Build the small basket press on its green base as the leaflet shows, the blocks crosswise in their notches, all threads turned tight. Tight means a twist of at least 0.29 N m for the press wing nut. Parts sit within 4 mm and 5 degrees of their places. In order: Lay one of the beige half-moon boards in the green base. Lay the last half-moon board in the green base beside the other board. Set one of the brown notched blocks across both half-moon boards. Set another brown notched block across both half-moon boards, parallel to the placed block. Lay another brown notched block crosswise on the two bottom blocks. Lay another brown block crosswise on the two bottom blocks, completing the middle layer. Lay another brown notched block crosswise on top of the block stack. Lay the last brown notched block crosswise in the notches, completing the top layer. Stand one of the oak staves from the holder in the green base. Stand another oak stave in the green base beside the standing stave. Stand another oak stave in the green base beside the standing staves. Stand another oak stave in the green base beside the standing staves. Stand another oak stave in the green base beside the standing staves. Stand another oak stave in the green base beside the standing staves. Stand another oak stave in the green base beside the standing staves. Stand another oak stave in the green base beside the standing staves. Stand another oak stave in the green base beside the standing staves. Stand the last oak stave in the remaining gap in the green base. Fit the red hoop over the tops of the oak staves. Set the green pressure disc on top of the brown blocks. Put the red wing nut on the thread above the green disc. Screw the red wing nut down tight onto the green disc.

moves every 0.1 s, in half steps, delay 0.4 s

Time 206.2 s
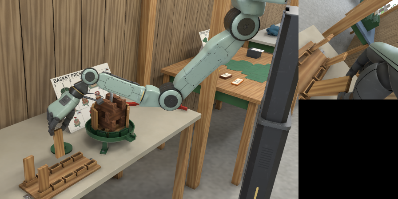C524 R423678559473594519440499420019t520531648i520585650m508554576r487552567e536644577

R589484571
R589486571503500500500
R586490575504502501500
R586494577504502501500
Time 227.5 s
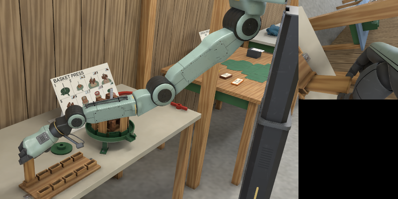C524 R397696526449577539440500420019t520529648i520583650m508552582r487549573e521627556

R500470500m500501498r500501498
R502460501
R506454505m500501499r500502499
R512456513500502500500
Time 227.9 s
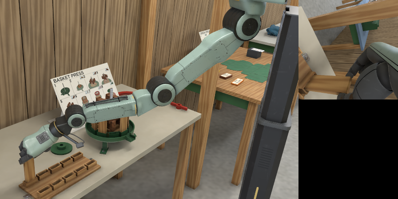C524 R397695526449577539440500420019t520529648i520583650m508552578r487550570e521627556

R526466531500506500500
R540474545500508500500
R549482553501510498500
R557484562501512498500
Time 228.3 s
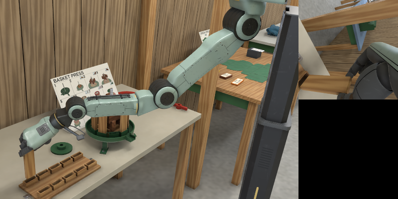C524 R398686527449577539440500420020t520529648i520583650m508554576r487552568e523630557

R566484573500514500500
R572484578502516501500
R575482581503518500500
R576484584501520498500
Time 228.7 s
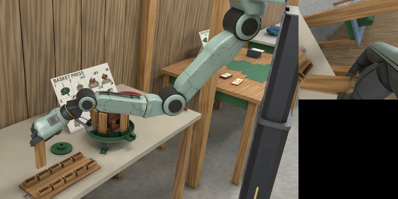C524 R407681537451577542435500424020t520529648i520583650m508554576r487552568e533640561

R574486582501522498500
R574488582501522498500
R576488584501522498500
R576490587501520498500
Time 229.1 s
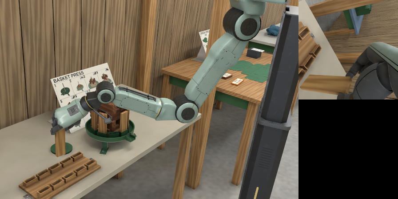C524 R424677555456577547427499432020t520529648i520583650m508554576r487552568e548651568

R574492585501520498500
R574494585501522498500
R574498585503522497500
R576504584503522497500
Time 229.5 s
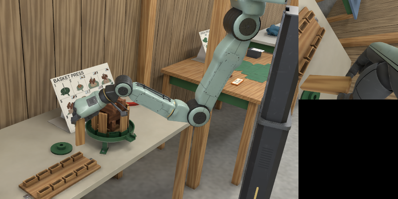C524 R441674573463577553417499444020t520529648i520583650m508554576r487552568e563657574

R576510584503524500500
R566512573503522500500
R548510555501516498500
R529508533501510498500
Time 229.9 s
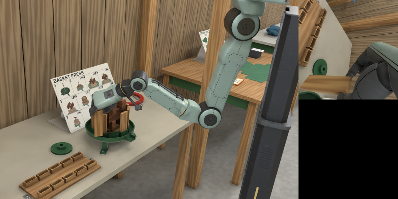C524 R458673592472577557410500457020t520529648i520583650m508554576r487552568e577661578

hold
R500502503
hold
hold
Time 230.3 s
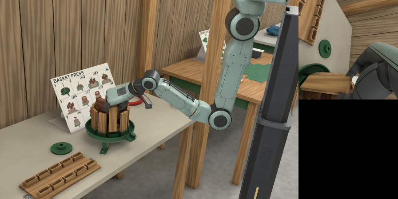C524 R472675606480577561405500469020t520529648i520583650m508554576r487552568e589662579

R500502503500502500500
R500506503
R500510503499502502500
R500516503499502502500
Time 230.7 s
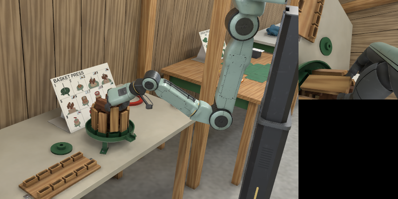C524 R472675607481577561404500470020t520529648i520583650m508554576r487552568e590662579

R500520503
R500524500
R501524498
R501522498
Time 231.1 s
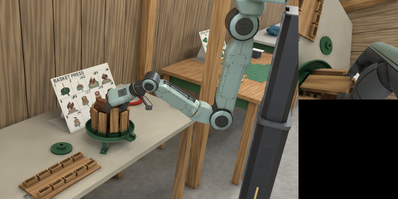C524 R472678608482577561404499472020t520529648i520583650m508554576r487552568e591662579

R500518500
R499512502
hold
R500502500
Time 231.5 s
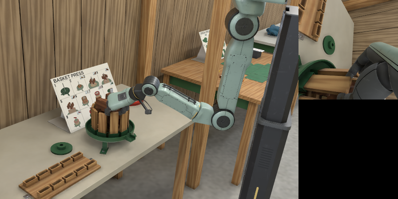C524 R473682608482577561404499472020t520529648i520583650m508554576r487552568e592662579

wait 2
Rt500506499i501494499
Rt501500500i500499500
Rt500499500i500501500
hold
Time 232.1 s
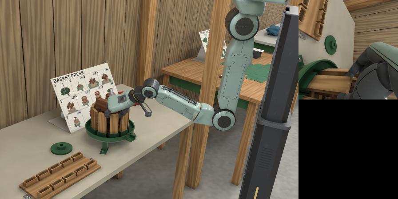C524 R472685608482577561404499472020t520529648i520583650m508554576r487552568e593662579

Rt500499500i500501500
Ri500501500
Rt500498500i500503500
Rt500498500
hold
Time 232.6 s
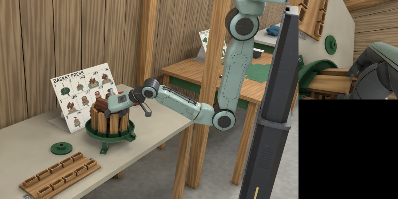C524 R472685608482577561404499472023t519527648i520584650m508554576r487552568e593662579

hold
Rt500498500
hold
R502492501i499500500
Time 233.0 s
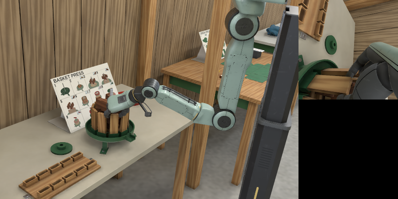C524 R472685608482577561404499472025t519526648i520587650m508554576r487552568e593662579

R502476501
R500464500t500498500i500499500
R500460500i501500500
R500470500t500501500m500500501r500499501
Rt500501500i500501500m500499505r500498505
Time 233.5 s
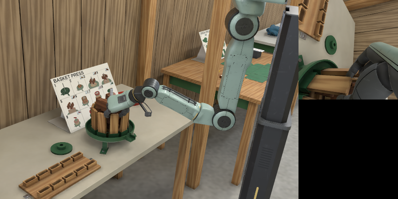C524 R472684608482577561404499472026t520525648i520587650m508554576r487552568e593662579

Rm500500507r500499506
R500500500m500500507r500499506
Rm500500507r500499506
Rt500499500i500502500
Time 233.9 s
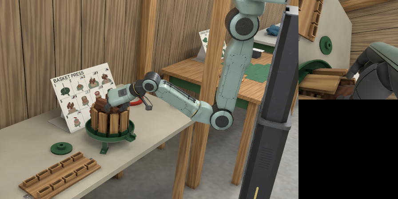C524 R473676608481577561404499472027t520524648i520587650m508554576r487552568e590662579

Rt499491502i499511502
Rt499478502i499524501m500500502
Rt500469500i500528499r500499501
Rt501473498i501525497m500500502r500499502
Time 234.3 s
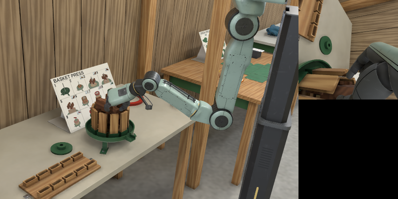C524 R473676608482577561404499472026t520525648i520588650m508553586r487550577e590662579

Rt501483497
Rt500493498
hold
hold
